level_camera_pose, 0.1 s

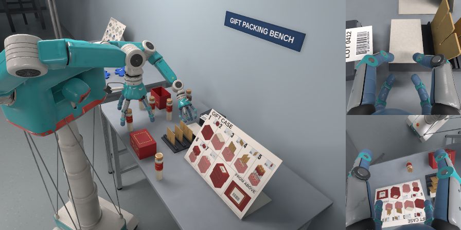R -118 500 752, 0 100 0, 48 0 88, 126, tips 0 -73 123, 72 0 123, 0 72 123, -72 0 123. L 134 847 1229, 37 70 -60, -35 -50 -79, 48, tips 0 31 123, 31 0 123, 0 -30 123, -30 0 123. Base. Camera 916, 2 56 83, 100 -4 0
R470625438500600500548500588126t500500500i500500500m500500500r500500500 L534712557537570440465450421048t500500500i500500500m500500500r500500500 B500500500

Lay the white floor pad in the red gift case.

L534715554537570440465450420048
